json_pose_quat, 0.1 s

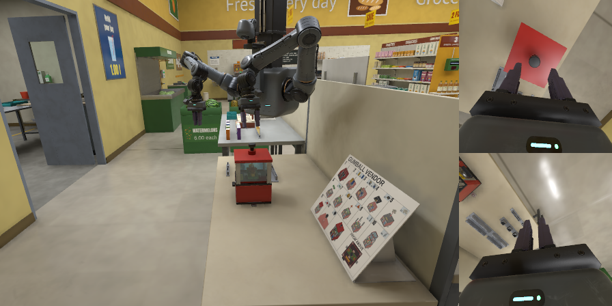R 400 -200 333, 0 0 -100, 43 -90 0, 16. L 378 186 371, 12 23 -97, 88 -47 0, 56. Base. Camera 1275 974 631, -65 -69 -32, -72 70 -3
{"right": {"position": [0.400, -0.200, 0.333], "rotation": [0.000, 0.975, 0.222, 0.002], "gripper": 0.016}, "left": {"position": [0.378, 0.186, 0.371], "rotation": [0.069, -0.849, -0.512, -0.110], "gripper": 0.056}, "base": [0.000, 0.000, 0.000]}

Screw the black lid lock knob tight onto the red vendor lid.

{"done": true}
